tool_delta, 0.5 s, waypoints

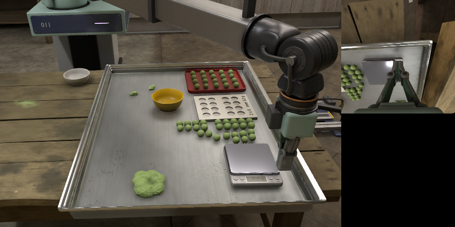R 218 437 508, 0 100 0, 1 0 -100, 0. Camera 494, -1 53 85, 100 2 0

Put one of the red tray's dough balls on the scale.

R492292493502516466522
